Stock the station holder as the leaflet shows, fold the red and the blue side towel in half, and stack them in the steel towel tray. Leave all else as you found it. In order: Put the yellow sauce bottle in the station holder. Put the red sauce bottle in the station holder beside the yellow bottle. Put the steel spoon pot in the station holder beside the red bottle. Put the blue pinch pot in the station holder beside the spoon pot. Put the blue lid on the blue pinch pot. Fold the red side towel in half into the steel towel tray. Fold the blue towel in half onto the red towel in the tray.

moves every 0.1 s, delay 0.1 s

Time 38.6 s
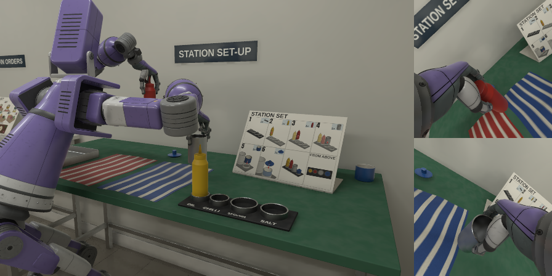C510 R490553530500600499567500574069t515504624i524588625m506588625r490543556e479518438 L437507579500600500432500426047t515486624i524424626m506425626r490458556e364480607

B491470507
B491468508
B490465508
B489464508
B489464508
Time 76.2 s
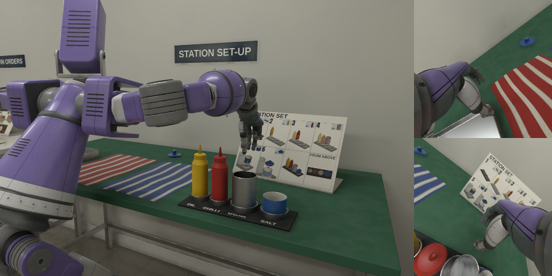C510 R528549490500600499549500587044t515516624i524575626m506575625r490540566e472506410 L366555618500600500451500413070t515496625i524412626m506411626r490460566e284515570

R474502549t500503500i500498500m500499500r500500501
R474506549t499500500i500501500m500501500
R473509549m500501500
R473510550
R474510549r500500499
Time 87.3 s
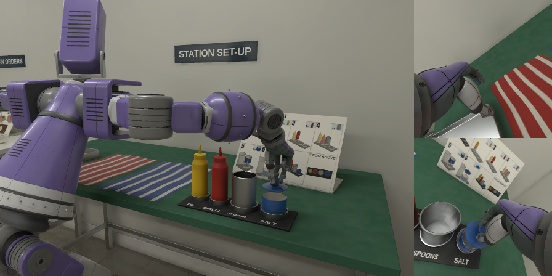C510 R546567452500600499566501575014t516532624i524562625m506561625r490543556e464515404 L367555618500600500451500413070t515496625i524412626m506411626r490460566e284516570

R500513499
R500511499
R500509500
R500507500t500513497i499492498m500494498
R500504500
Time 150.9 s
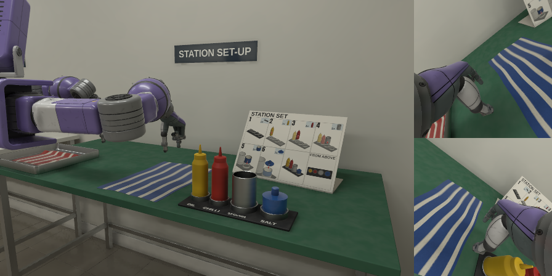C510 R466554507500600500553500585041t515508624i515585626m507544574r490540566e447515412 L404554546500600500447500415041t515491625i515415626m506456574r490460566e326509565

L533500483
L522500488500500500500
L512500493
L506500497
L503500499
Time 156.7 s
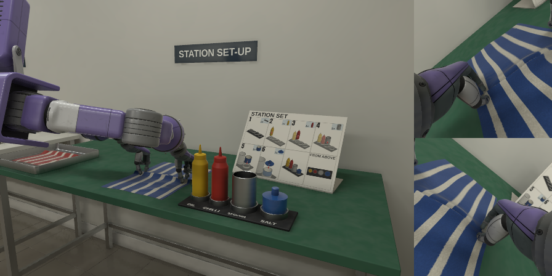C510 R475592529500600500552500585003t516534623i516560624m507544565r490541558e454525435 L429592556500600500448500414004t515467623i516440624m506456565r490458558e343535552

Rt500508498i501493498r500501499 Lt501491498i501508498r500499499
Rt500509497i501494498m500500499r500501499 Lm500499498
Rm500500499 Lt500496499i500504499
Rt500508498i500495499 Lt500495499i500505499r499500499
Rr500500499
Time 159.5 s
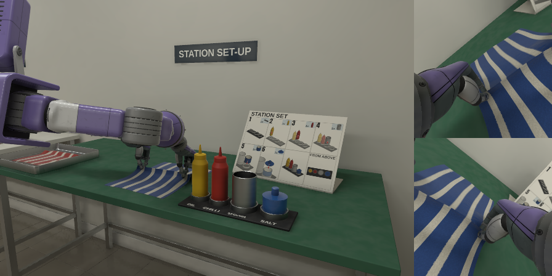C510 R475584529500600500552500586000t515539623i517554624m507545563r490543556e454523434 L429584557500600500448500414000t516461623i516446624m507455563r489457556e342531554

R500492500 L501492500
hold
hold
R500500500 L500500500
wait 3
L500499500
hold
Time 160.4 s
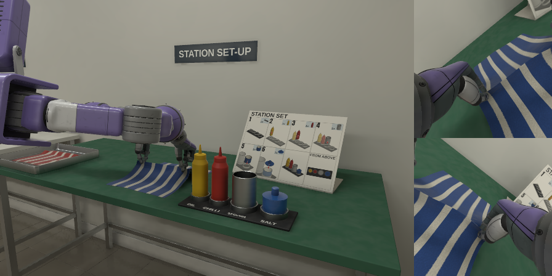C510 R475581529500600500552500586000t515539623i517554624m507545563r490543556e454523434 L430580557500600500448500414000t516461623i516446624m507455563r489457556e343530554

hold
hold
R500495500 L499495500
R500487500 L499488499
R500475500 L500476500e500484503
R500465500e501489499 L500466500e500478503
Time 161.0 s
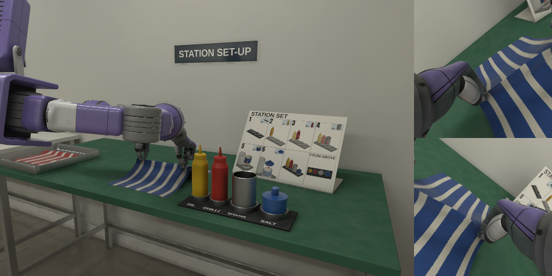C510 R475576529500600500552500586000t515539623i517554624m507545563r490543556e454522433 L429576557500600500448500414000t516461623i517446624m507455563r489457556e343527554

R500456500 L500456500e501473502
R500451500 L500451499e500465501
R500449500 L500449499e501460499
R500450500 L500450500e499457497
R500449501 L500449500e501463495
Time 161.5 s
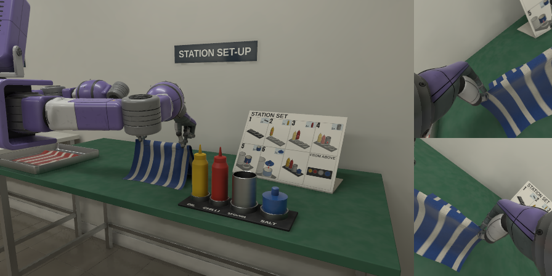C510 R475551529500600500552500585000t515539623i517554624m507545563r490543556e454515434 L429551556500600500448500414000t516461623i517446624m507455563r489457556e343509554

R498448501499499500500e499492506 L498449500e499462493
R492450502e501487514 L492451501e492464496
R482454504 L483454503e485464500
R467467507 L467467506e468471511
R454482510 L453482509e456479519
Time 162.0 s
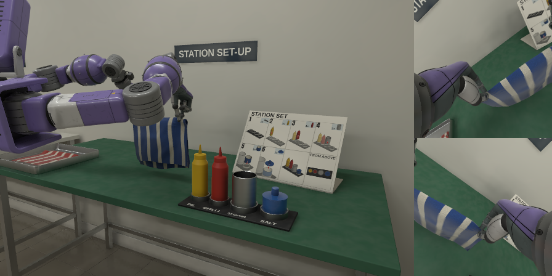C510 R468528530500600500551500586000t515539623i517554624m507545563r490543556e454509440 L422528558500600500448500414000t516461623i517446624m507455563r489457556e336491555

R447494511 L446494511
R444498512 L444499512
R445501511 L444502511
R443501511 L443502511
R445501511e496490528 L444501511e446502510
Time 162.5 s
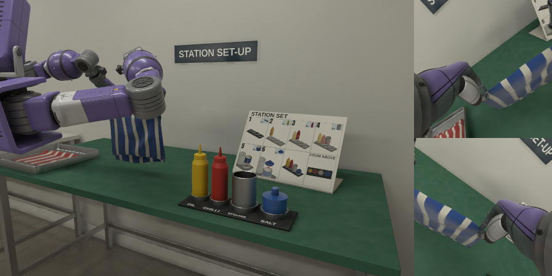C510 R441527537500600499551500586000t515539623i517554624m507545563r490543556e454506451 L394526564501600501448501414000t516461623i517446624m507455563r489457556e310490566

R444500511500499501500e494489531 L444501511
R444500511e491487535 L443501511
R444501512e488489540 L443501511499499501500
R444501512e485487541 L444501511
R445501511e480486543 L445501511
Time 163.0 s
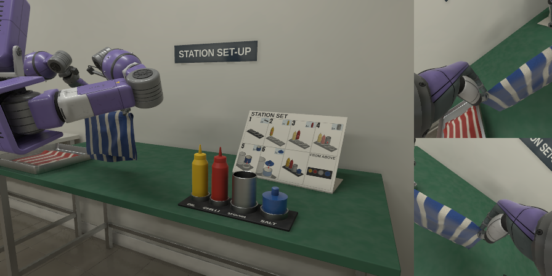C510 R412527544500600500551500586000t515539623i517554624m507545563r490543556e450500469 L366527571500600500449500414000t516461623i517446624m507455563r489457556e280493568

R444500511 L444500511
R444500511500499500500 L444500511
R445501511 L445501510
R444501511e464480538 L444501511
R444501511e461474532 L444501511
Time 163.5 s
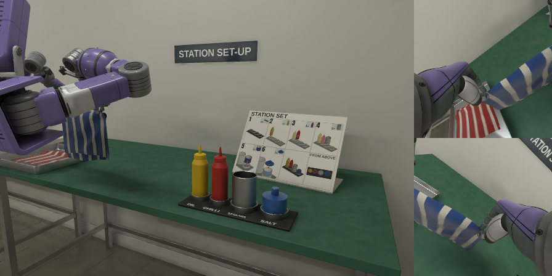C510 R384527550500600499550501587000t515539623i517554624m507545563r490543556e436492492 L337527577500600500449500414000t516461623i517446624m507455563r489457556e252502559

R445500511e458478531 L445500510
R452500510e462488528 L451500509500499500500
R460501508e467488520 L460500508
R473501505e476487510 L472500506
R483500503e483488504 L482500504500500501500
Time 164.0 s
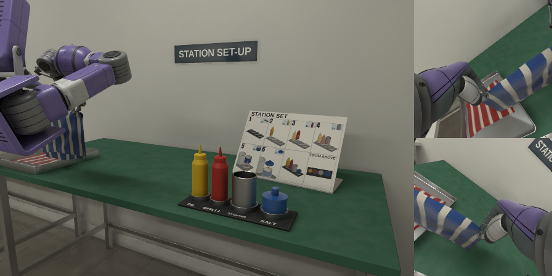C510 R361527556500600499550501587000t515539623i517554624m507545563r490543556e418483504 L314527582500600500450500414000t516461623i517446624m507455563r489457556e234509545

R492500502e493494501 L492500501
hold
hold
hold
hold
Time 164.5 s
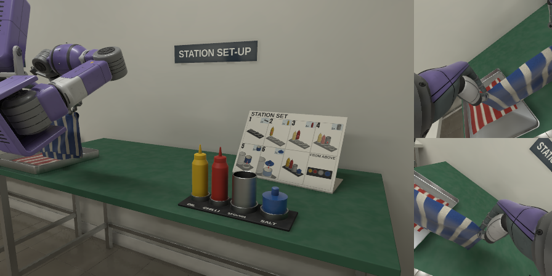C510 R359527556500600500550501587000t515539623i517554624m507545563r490543556e416482505 L312527583500600500450500414000t516461623i517446624m507455563r489457556e233510544

B500503500
B500508500
B500514500
B500521500
B499527500
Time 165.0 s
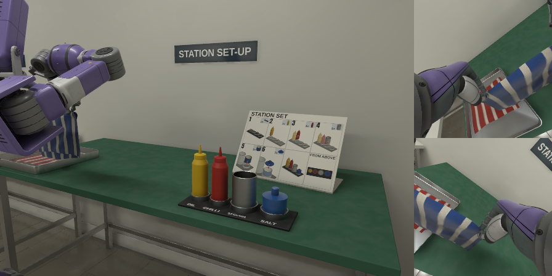C510 R355527559500600500550501587000t515539623i517554624m507545563r490543556e412482507 L308527585499600500450500414000t516461623i517446624m507455563r489457556e229510547

B499531500
B499534500
L500500500 B500536500
B500537500
B499536501
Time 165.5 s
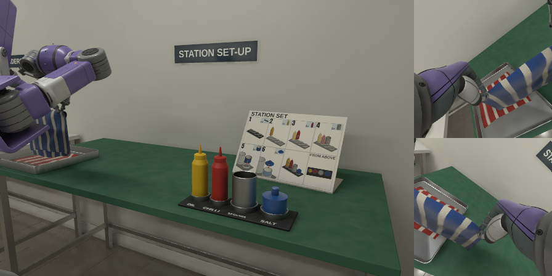C510 R339527567500600500550501587000t515539623i517554624m507545563r490543556e396482516 L292527594500600500450500414000t516461623i517446624m507455563r489457556e214510555

B499533501
B499529500
B500525500
B500519500
B500513500
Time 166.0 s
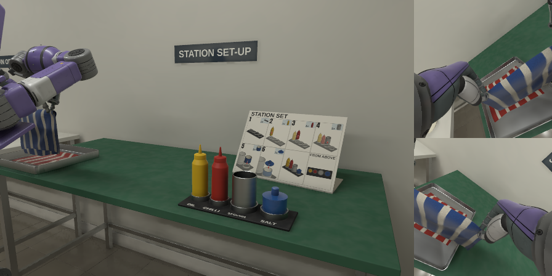C510 R326528574500600499550501587000t515539623i517554624m507545563r490543556e384482523 L279528601500600500450500413000t516461623i517446624m507455563r489457556e201510562

hold
hold
hold
hold
hold
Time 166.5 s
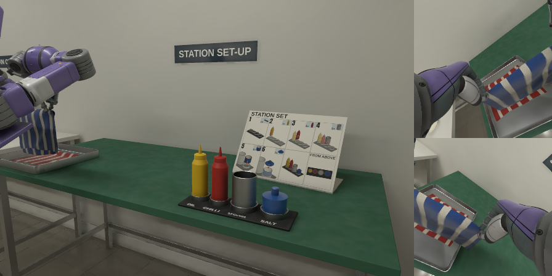C510 R325527575500600500550501587000t515539623i517554624m507545563r490543556e383482523 L279527601499600500450500414000t516461623i517446624m507455563r489457556e200510562

hold
hold
hold
R496500499 L496500499
R490500498 L490500498
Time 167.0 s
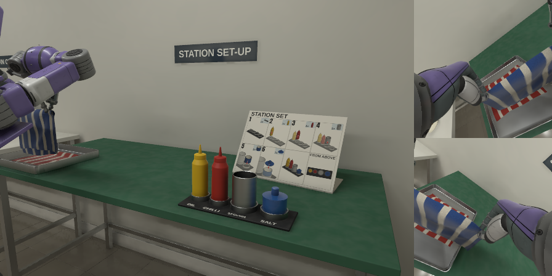C510 R325528575500600499550501587000t515539623i517554624m507545563r490543556e382482523 L278528601500600500450500414000t516461623i517446624m507455563r489457556e199510562

R481500496 L481500495
R474499494 L473500493500499500500
R469499493 L470499493
R470500493500499500500 L470499493
R477501494e480491503 L477500495
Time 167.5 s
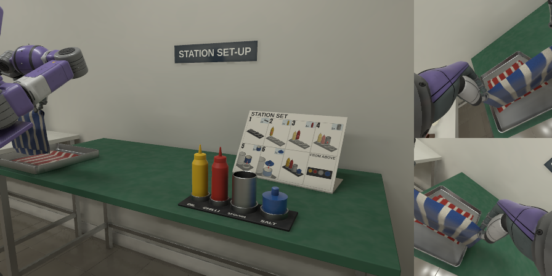C510 R312527572500600500549500587000t515539623i517554624m507545563r490543556e372480528 L265527598500600500451500413000t516461623i517446624m507455563r489457556e192515552

R486500496e487490499 L486500496
R494499499501500500500 L494499498
R499500500 L498500500500499500500
hold
hold
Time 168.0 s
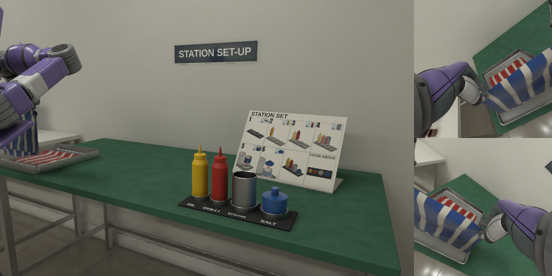C510 R308527571500600500549500587000t515539623i517554624m507545563r490543556e368477528 L261527598500600500451500413000t516461623i517446624m507455563r489457556e190516549

hold
R500505500e499498499 L500505500
R501512501e499499500 L501512501
R503522506499500500500e501505503 L503522506
R506530512 L506530511
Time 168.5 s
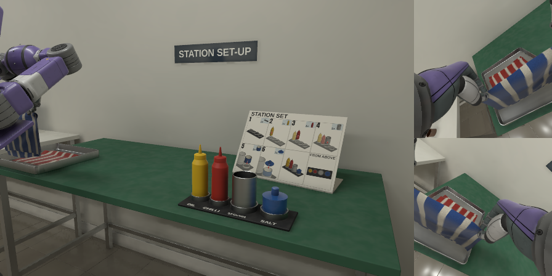C510 R309532572500600500549500587000t515539623i517554624m507545563r490543556e369478528 L262532599500600500451500413000t516461623i517446624m507455563r489457556e190517547

R510533520 L510533520
R514531527 L514531527
R516531531 L516531531
R516531531 L516530531
R516530530e504519506 L516530531
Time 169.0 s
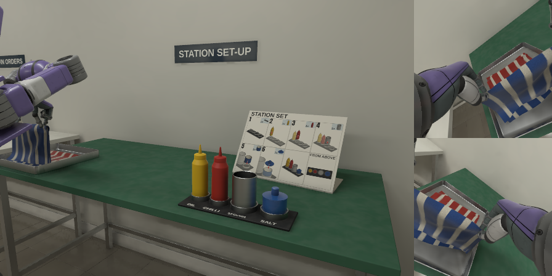C510 R316548585500600499549501587000t515539623i517554624m507545563r490543556e372489532 L269548611499600499451499413000t516461623i517446624m507455563r489457556e193516554

R516530530e504518505 L516530531
R516529530e502520506 L516530531
R516530531e502526507 L517531531
R516531532e503535508 L517531531
R516531531e503545507 L516531531
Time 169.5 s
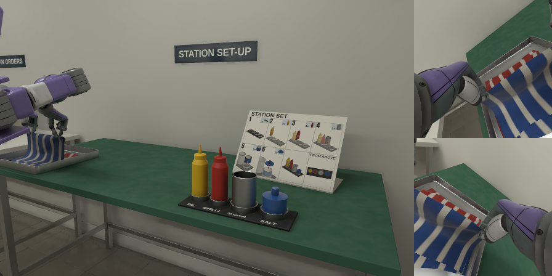C510 R324564601500600499549501587000t515539623i517554624m507545563r490543556e373501536 L278564627499600499451499413000t516461623i517446624m507455563r489457556e202516566

R516530531e503550505 L516530532
R516531530501500500500e499550503 L516530531e523503523
R516531530e494546502 L516530531
R515530529e490539501 L516528530
R513526525e489526501 L513527525
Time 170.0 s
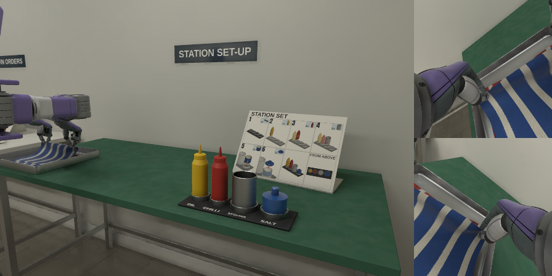C510 R333580616500600499549501587000t515539623i517554624m507545563r490543556e371525538 L287580642499600499451499413000t516461623i517446624m507455563r489457556e215518577

R511522521e488517502 L511522521
R508516516 L508516516
R505511511 L506511511
R502505505 L503505505
L500501502501500500500
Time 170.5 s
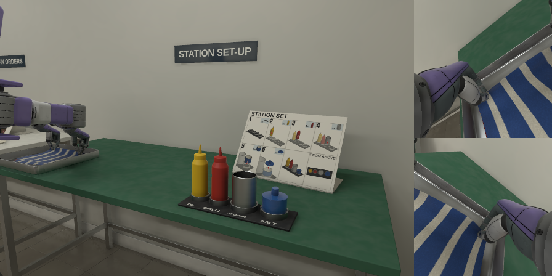C510 R337588623500600499549501587000t515539623i517554624m507545563r490543556e367530538 L291588649500600499451499413000t516461623i516446624m507455563r489457556e223521582

R500500500 L500500500
hold
hold
Rt501507498i500496498m500500501r500500502 Lt500495498i501505498m500501501r501500501
Rt501497500i499504500m500498504r500499505 Lt500503500i500496500m500502504r501501505
Rt500490501i498511501m500498507r500498508 Lt499510501i498489501m500503508r501503507
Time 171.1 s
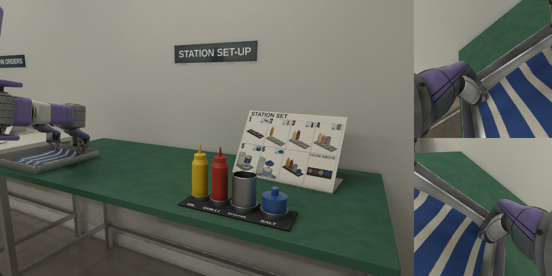C510 R337588623500600500549500587000t515539623i517555624m507544565r490542558e367530538 L291588650500600500451500413000t516461623i517445624m507456564r490458558e223521582

Rt500488501i498512502m499499508r500499505 Lt499512502i498488502m500500509r500501505
Rm499501506r500499505 Lm500499506r500501505
Lm500499503r500500504
Rm500500502 Lt500501500
hold
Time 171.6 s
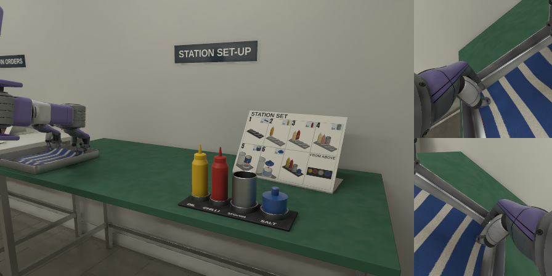C510 R337588623500600500549500587013t515527624i515567626m506543574r490540566e367530538 L291588650500600500451500413013t515473625i515433626m507457574r490460566e223521582

R500496500m500500501 L500495500
R500490500 L500490500
R500479500 L500480500
R499471499t500499500i500501499 L499471499t500501500i500499500
R497465492t500493500i500506499 L495464493t500507500i500494500
R494462483t500488500i500512500e513480498 L490462485t500512500i500488500
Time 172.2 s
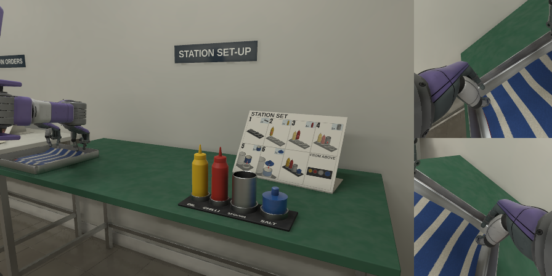C510 R337578623500600500549500587014t515527624i515567625m506543574r490540566e369525538 L290578649500600500451500413014t515473624i515433626m507457574r490460566e220518580

R490463471t501484500i500516500e519479495 L482464475t500516500i500484500
R486467462e519481494 L477467466499501499500
R484470456500500500500t500493500i500506500e517484494 L473469461
R483469454e514484494 L472469460
R483470453e510484495 L472470460
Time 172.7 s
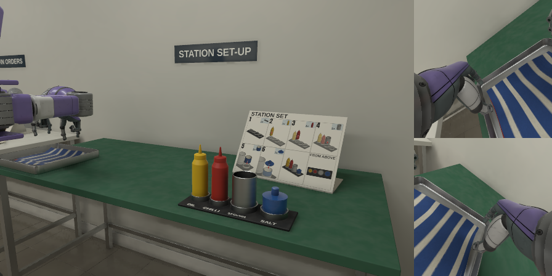C510 R330561606500600501549499587039t515510624i515584625m506543574r490540566e378516535 L279561634501600500450501413039t515490625i515416626m507457574r490460566e204515568

R483470454e506478496 L472470460
R485473459e503470496 L475474464
R487476463e500463495 L478477468e488502483
R490483473e498467495 L484483477
R494490483e498478496 L490489486500500500500
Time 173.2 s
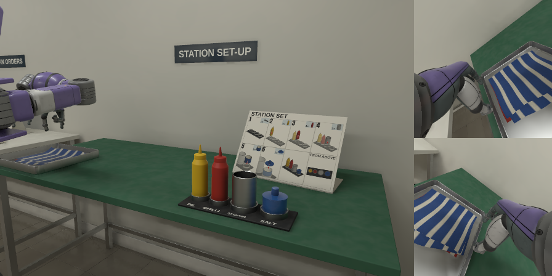C510 R322547585500600501549499587040t515509624i515585625m506543574r490540566e379501533 L266547617500600500451500413039t515490625i515416626m507457574r490460566e193516553

R496495492 L494495493
hold
hold
hold
R500500500
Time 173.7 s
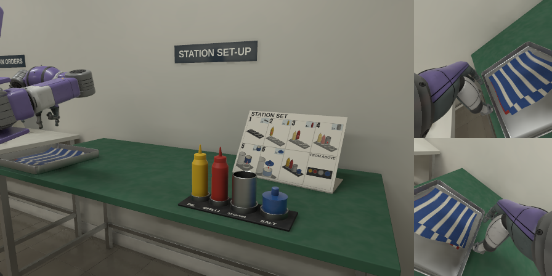C510 R321545582500600500549500587040t515509624i515585625m506543574r490540566e379499532 L264545614501600500451501413039t515490625i515416626m507457574r490460566e192517552

hold
hold
hold
hold
hold
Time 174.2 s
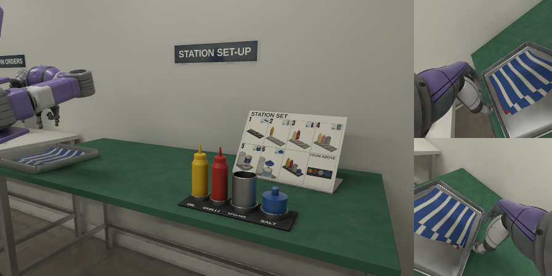C510 R321545582500600500549500587040t515509624i515585625m506543574r490540566e379499532 L264545614500600500451500413039t515490625i515416626m507457574r490460566e192517552

hold
hold
hold
hold
hold
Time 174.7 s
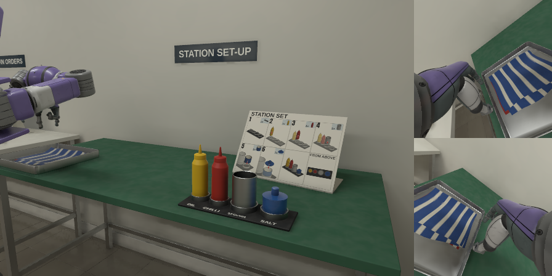C510 R321545582500600500549500587040t515509624i515585625m506543574r490540566e379499532 L264545614500600500451500413039t515490625i515416626m507457574r490460566e192517552

done
